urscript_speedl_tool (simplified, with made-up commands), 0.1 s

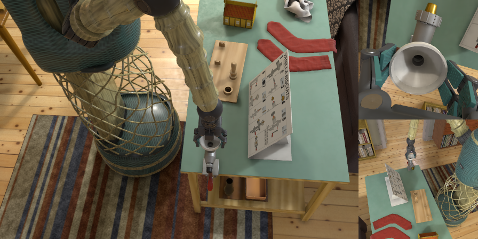R 6 1268 647, -1 100 -1, 99 1 -11, 82. Base. Camera 1489, -8 86 51, 100 9 0

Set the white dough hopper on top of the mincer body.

speedl(in_tool([-0.001, 0.000, 0.021, 0.00, 0.00, 0.00]), a=5)
rq_move(77)
set_base([0.000, 0.000, 0.00])
